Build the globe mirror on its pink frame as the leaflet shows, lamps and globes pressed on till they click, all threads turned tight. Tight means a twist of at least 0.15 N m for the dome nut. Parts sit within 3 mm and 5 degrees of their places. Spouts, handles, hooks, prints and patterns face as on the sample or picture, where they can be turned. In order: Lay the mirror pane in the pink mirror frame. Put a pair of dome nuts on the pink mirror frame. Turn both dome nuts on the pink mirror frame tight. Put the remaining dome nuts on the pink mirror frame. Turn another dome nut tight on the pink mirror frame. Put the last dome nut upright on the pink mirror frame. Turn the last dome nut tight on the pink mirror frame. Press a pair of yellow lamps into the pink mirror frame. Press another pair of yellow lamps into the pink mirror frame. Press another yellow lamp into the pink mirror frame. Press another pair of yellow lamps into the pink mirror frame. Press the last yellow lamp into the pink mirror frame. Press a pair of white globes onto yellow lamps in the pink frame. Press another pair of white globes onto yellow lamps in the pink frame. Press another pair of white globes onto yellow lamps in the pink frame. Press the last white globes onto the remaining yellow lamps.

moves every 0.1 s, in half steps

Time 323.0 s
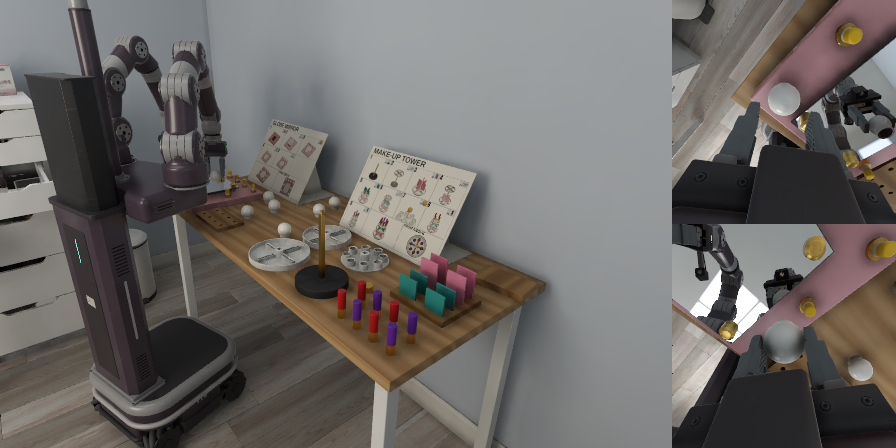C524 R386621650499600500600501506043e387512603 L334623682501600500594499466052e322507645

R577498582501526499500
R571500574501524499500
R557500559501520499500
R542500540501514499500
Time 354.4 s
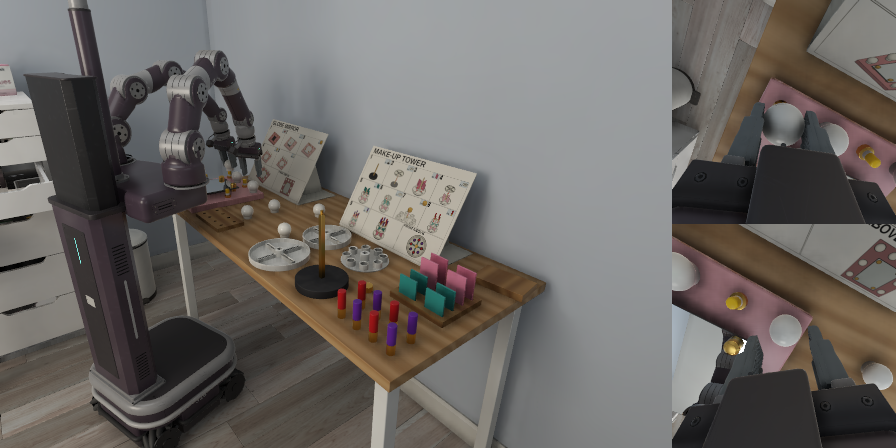C524 R416624666505598519597500475052e400517609 L379631716511598516582500443043e344528662

L499532499
L499522499
L499516499
L499512499
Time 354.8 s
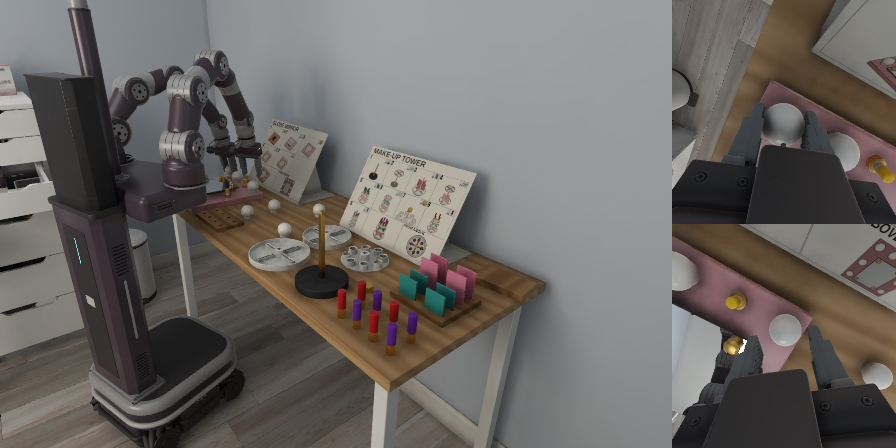C524 R416624666505598519597500475052e400517609 L379636716512598516582500443043e345532664

hold
hold
L497508494
hold
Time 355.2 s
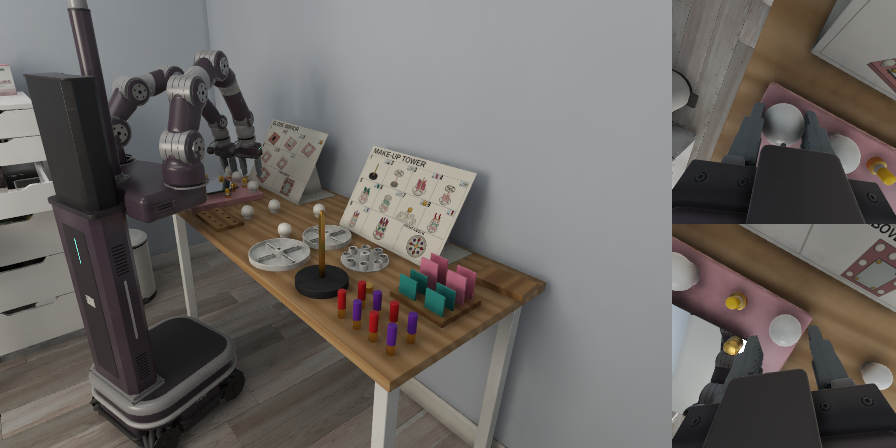C524 R416624666505598519597500475052e400517609 L380636716512598517582500443043e345532664

L497502494
L497496494
L498492496
L500494494
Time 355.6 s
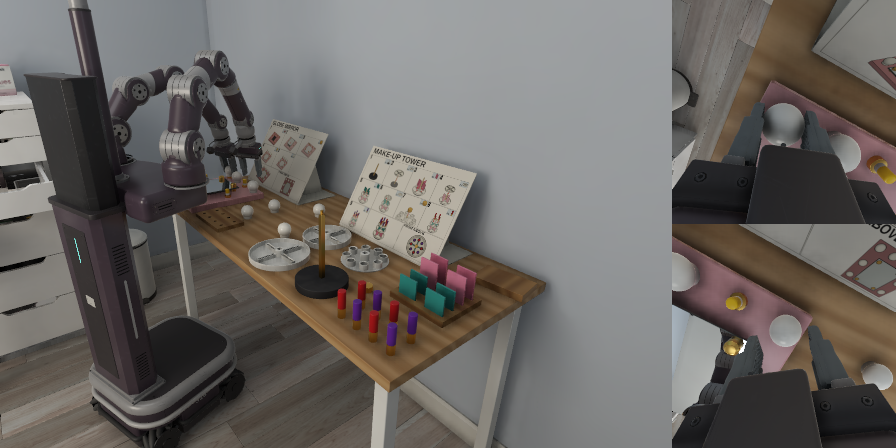C524 R416624666505598519597500475052e400517609 L379636716512598516582500443043e345531664

L500504494
L501508496
hold
hold
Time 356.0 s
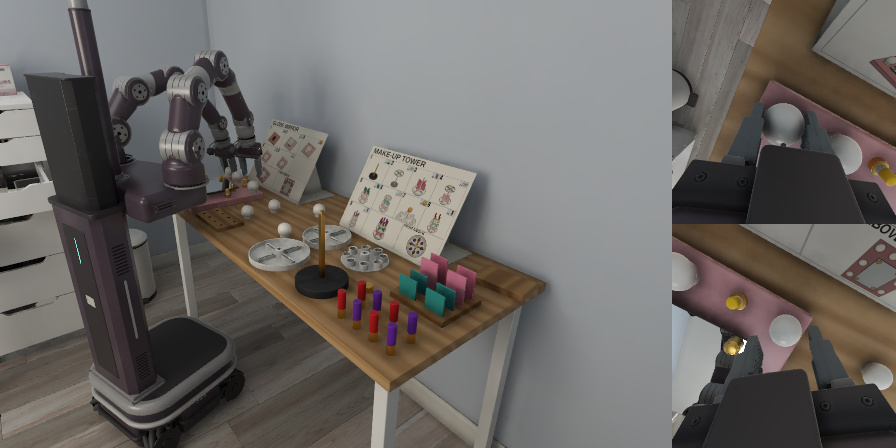C524 R416624666505598519597500475052e400517608 L379637716512598516582500443043e345532664

L498500496
hold
hold
L498504496
L500510497
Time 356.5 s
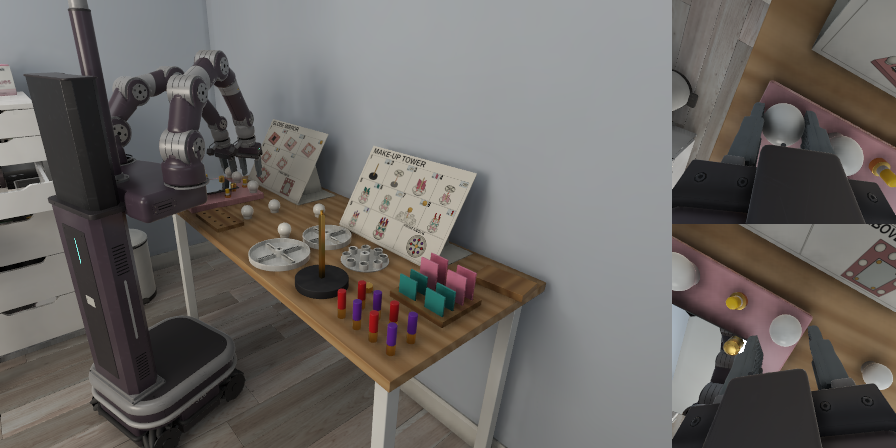C524 R416624666505598519597500475052e400517608 L379638716512598517582500443043e345532664

L500514497
L500518497
L500522497
L501524499
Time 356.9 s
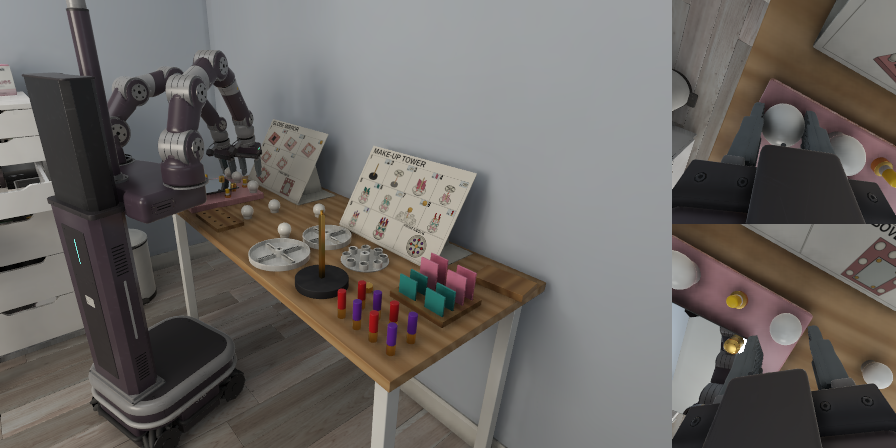C524 R416624666505598519597500475052e400518609 L379638715512598517582500443043e346533664

L503524500
L503524500
hold
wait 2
L503522500
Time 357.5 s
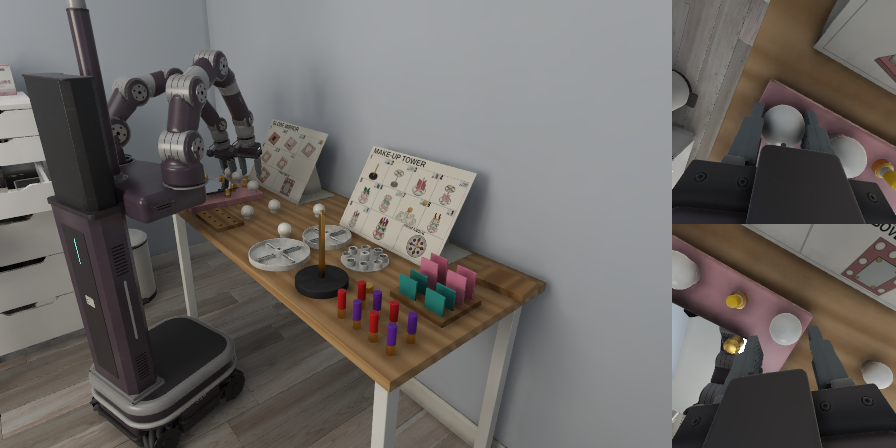C524 R416624666505598519597500475052e400518609 L379639715512598517582500443043e346534665

L503524500
L501526499
hold
L501524499
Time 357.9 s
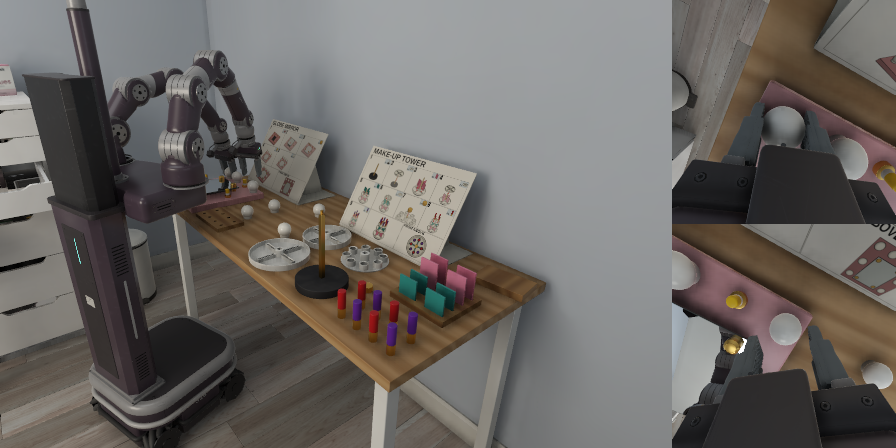C524 R416624666505598519597500475052e400518609 L379640715512598517582500443043e346534665

L501526499
hold
hold
hold
L501500499
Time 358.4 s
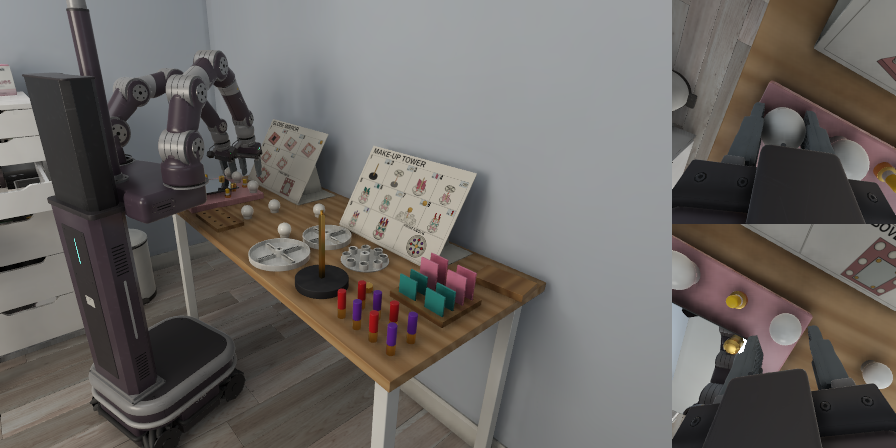C524 R416624666505598519597500475052e400518609 L379640715512598517582500443043e346535665

L501500499499500501510
hold
L498498496
hold
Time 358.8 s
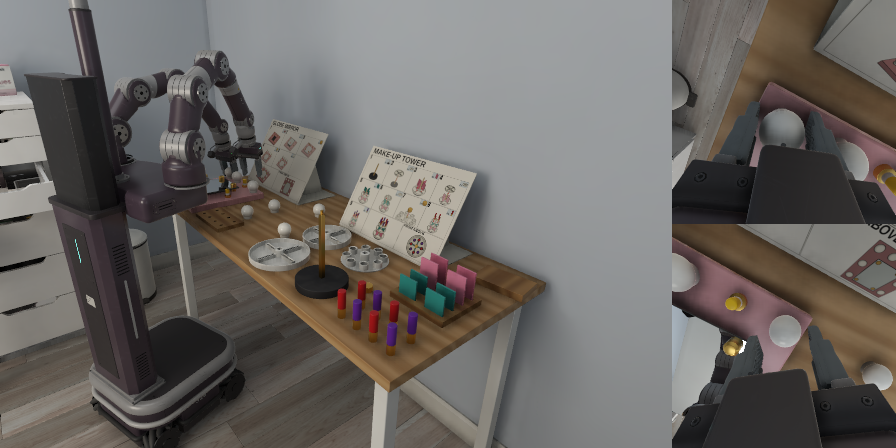C524 R416624667505598519597500475052e400517608 L380641716511598516582500443053e346534665

L498496496
L498488496
L497480494
L497484494
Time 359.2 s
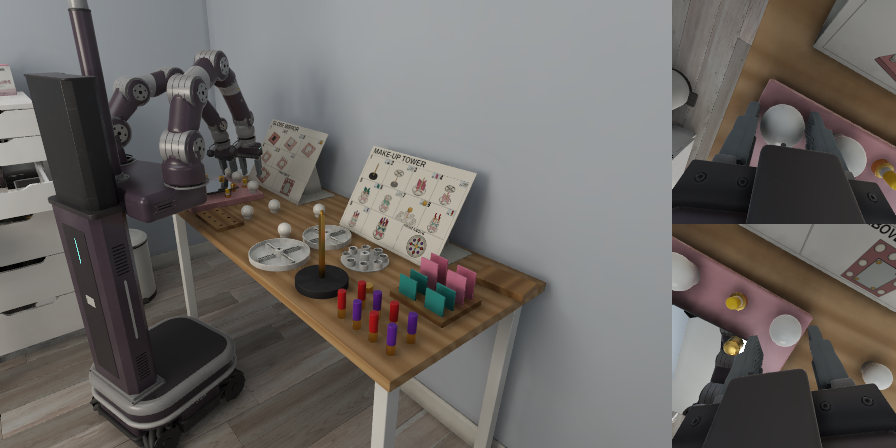C524 R416624666505598519597500475052e400517608 L379639715511598516582500443053e346533664

L498492496
hold
L500498500500500500460
L500500500500500500460
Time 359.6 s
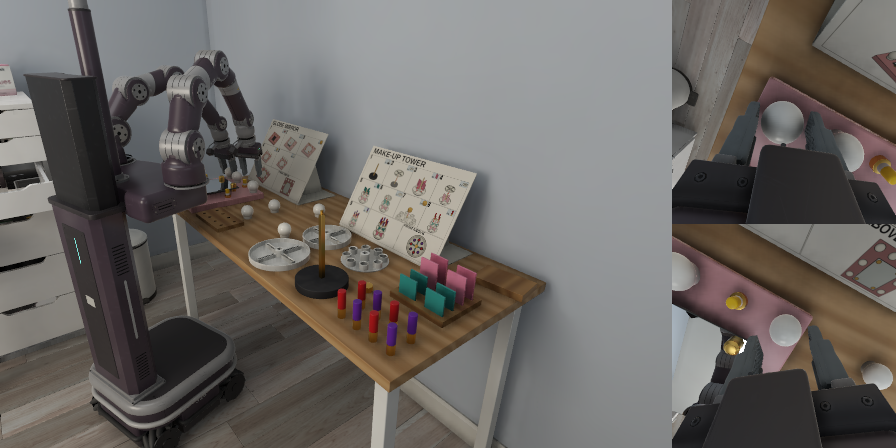C524 R416624666505598519597500475052e400517608 L379638715511598516582500443053e345532664

L499498499500500500460
L500500497500500500490
L500500497500500500490
L500500497500500500490
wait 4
R499494489 L500480497
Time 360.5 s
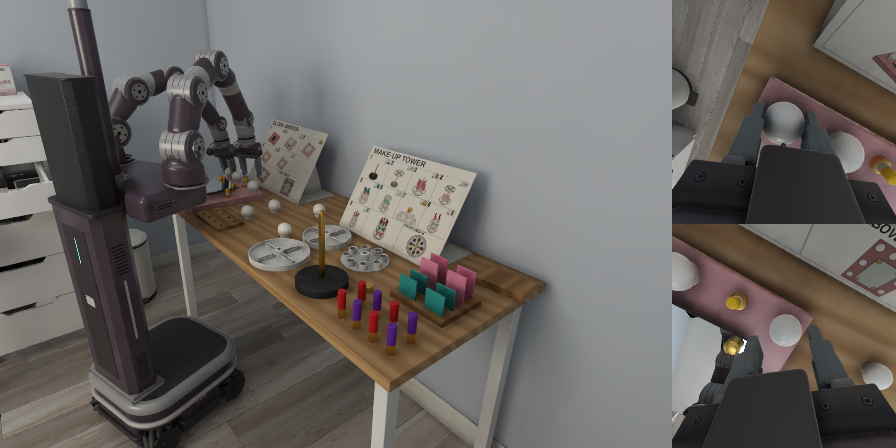C524 R416624666505598519597500475052e400517609 L379638715511598516582500443043e345532664

R500490479497502500500 L501456496
R500486467493504502500 L505430491
R501486457492504503500 L510416483501502499500
R501482452490504502500 L526422462500510500500
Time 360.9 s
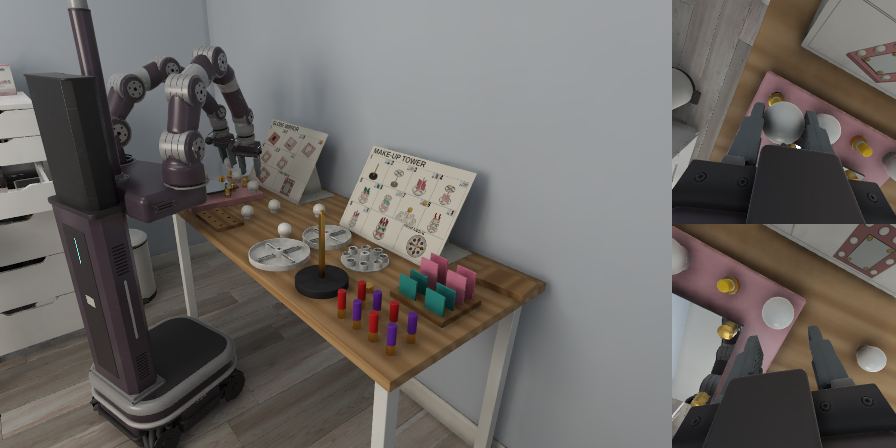C524 R416621659504599515596500473052e400514605 L381623712512598517581500442043e343524659

R502480445489504503500 L541438443500516500500
R501478442486506504500 L553464429500522500500
R500480443486506504500 L558484421500524500500
R500482449489504503500 L560494416499524499500
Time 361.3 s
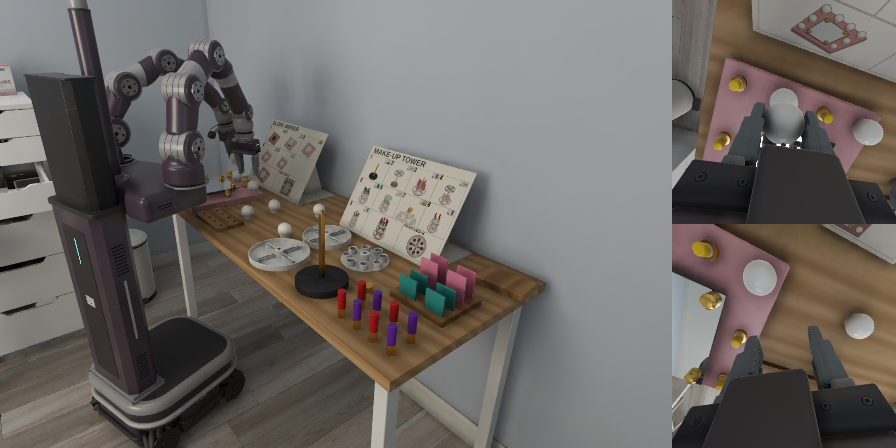C524 R416617648502600506595500469052e400510599 L392617697514598515571501430043e346518650

R501486455489504503500 L558498418499522499500
R500498465 L553502427499520499500
R500508476494502500500 L544508440500518500500
R499514486 L525518463
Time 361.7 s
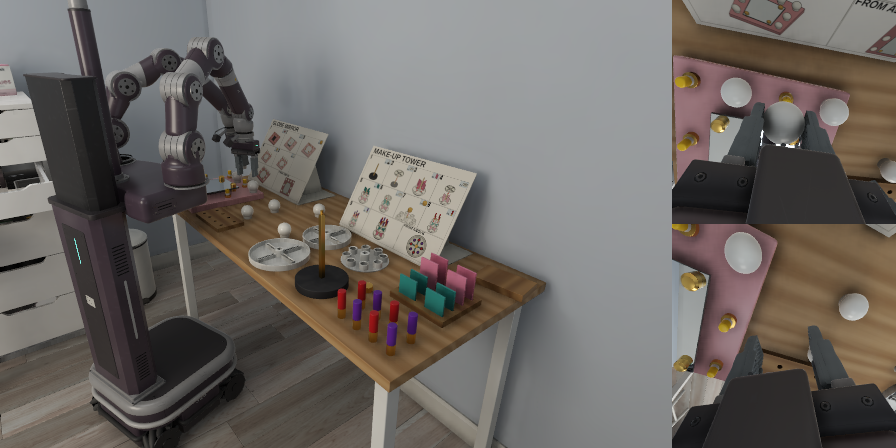C524 R416617641500600501595500467052e400508596 L402618684516598513561501421043e351517643

R498514493 L510526483499504499500
R499510499 L503518494
L500506497
R499498499
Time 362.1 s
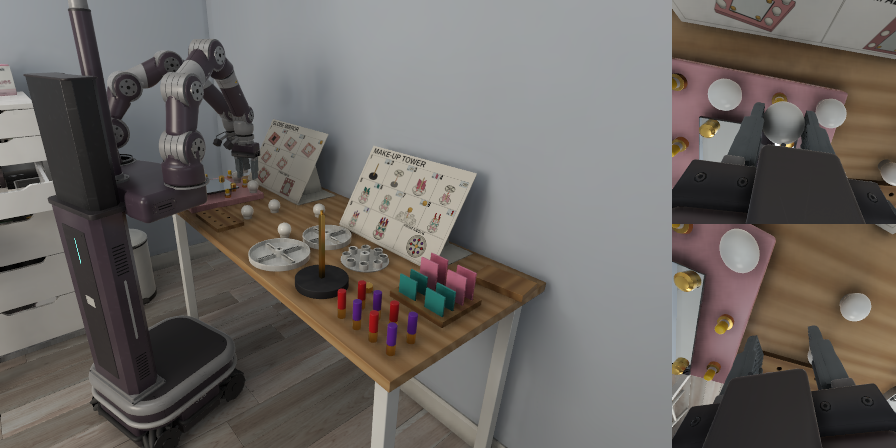C524 R416619641501600500594500467052e401509598 L403621683516598512561500420043e353519643

hold
hold
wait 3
R497498500
hold
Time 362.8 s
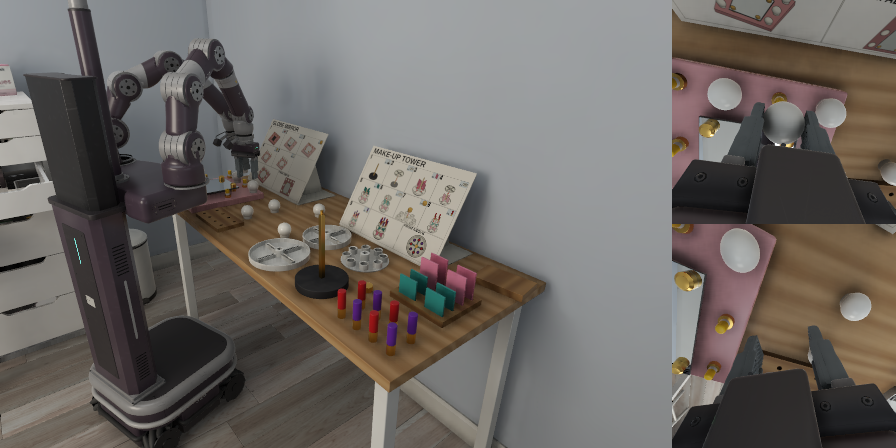C524 R416619641501600501594500467052e400509598 L403621683516598512561500420043e353519643

hold
hold
L499516501
L497534503
L497548503
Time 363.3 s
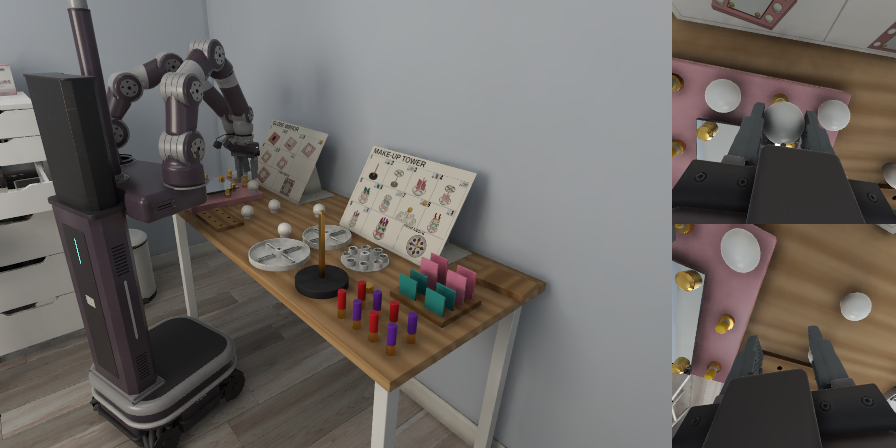C524 R416619641501600501594500467052e400509598 L403625683516598512561500420043e354521644

L497550503
L499542501
L499530499
L499520499
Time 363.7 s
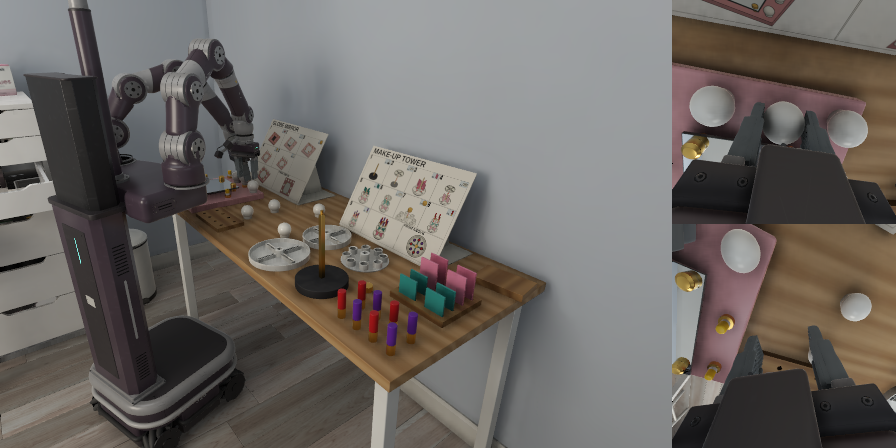C524 R416619641501600501594500467052e400509598 L403634684516598512561500420043e357526647

L499516499
L499508499
hold
hold
hold
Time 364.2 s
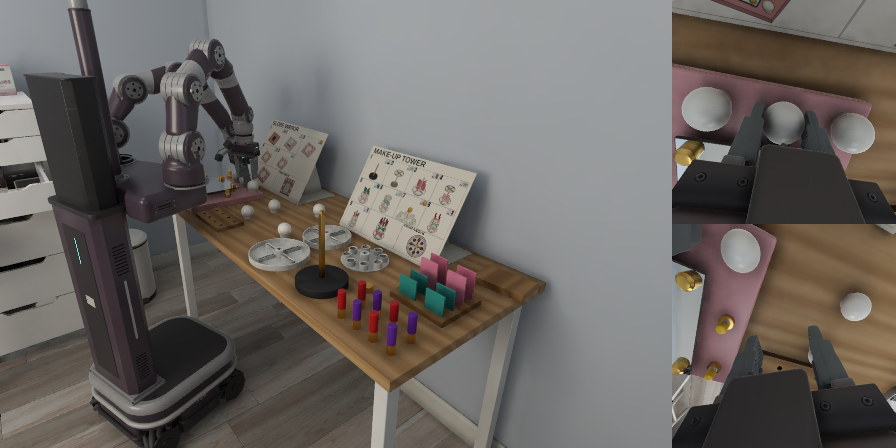C524 R416619641501600501594500467052e400509598 L403637683516598512560500420043e357528647

hold
L499502499
L499508499
L500512500
L500512500
